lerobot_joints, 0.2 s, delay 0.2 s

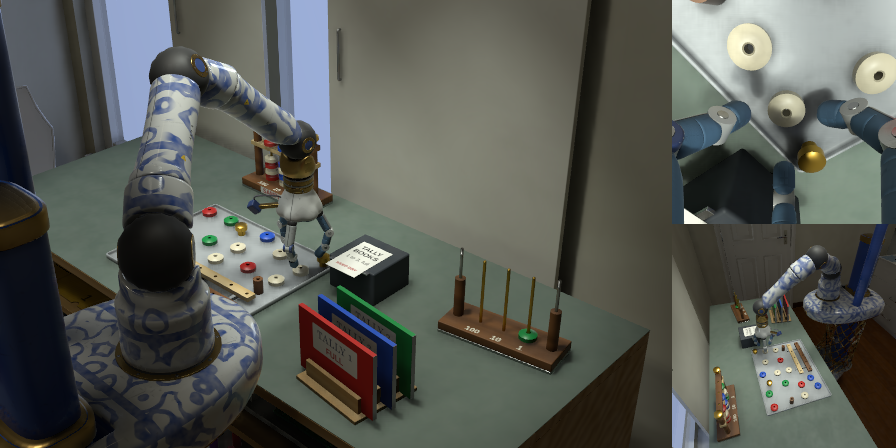R joints -48 58 -36 89 43 48 -29, 536 211 57, 0 1 -100, 91 40 0, 55, tips 0 -35 146, 30 17 146, -31 18 147. Torso joints 571. Base. Camera -578 -989 1029, 62 61 -49, 70 -72 -1
{"j1.pos": -47.8, "j2.pos": 57.7, "j3.pos": -36.2, "j4.pos": 88.9, "j5.pos": 42.8, "j6.pos": 47.8, "j7.pos": -29.2, "grip.pos": 38, "thumb_x.pos": 0.0, "thumb_y.pos": -35.0, "thumb_z.pos": 146.1, "index_x.pos": 30.4, "index_y.pos": 17.5, "index_z.pos": 146.5, "middle_x.pos": -30.9, "middle_y.pos": 18.0, "middle_z.pos": 146.7, "t1.pos": 570.6, "forward.pos": 0.0, "left.pos": 0.0, "turn_left.pos": 0.0}

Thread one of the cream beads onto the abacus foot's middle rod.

{"j1.pos": -46.9, "j2.pos": 60.2, "j3.pos": -34.4, "j4.pos": 88.2, "j5.pos": 43.8, "j6.pos": 45.7, "j7.pos": -29.5, "grip.pos": 32, "thumb_x.pos": 0.0, "thumb_y.pos": -31.0, "thumb_z.pos": 146.1, "index_x.pos": 26.4, "index_y.pos": 15.5, "index_z.pos": 146.5, "middle_x.pos": -25.9, "middle_y.pos": 15.0, "middle_z.pos": 146.7, "t1.pos": 570.6, "forward.pos": 0.0, "left.pos": 0.1, "turn_left.pos": 0.0}
